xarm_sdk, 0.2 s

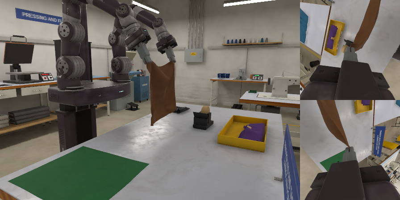R 448 -118 1194, 50 -1 -87, 87 0 50, 2. L 444 122 1196, 50 -27 -82, -87 -16 -47, 2. Base. Camera 910 -843 1195, -52 83 -19, 85 53 0
right.set_servo_cartesian([447.6, -118.5, 1194.0, 150.2, 0.5, 90.0])
right.set_gripper_position(16)
left.set_servo_cartesian([444.4, 121.9, 1195.7, -150.2, -18.2, -89.5])
left.set_gripper_position(16)
base.move(0.0, 0.0, 0.0)

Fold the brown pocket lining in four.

right.set_servo_cartesian([454.9, -122.1, 1165.9, 152.2, 0.1, 90.0])
right.set_gripper_position(0)
left.set_servo_cartesian([451.3, 125.3, 1166.6, -151.8, -17.3, -90.0])
left.set_gripper_position(3)
base.move(0.0, 0.1, 0.0)
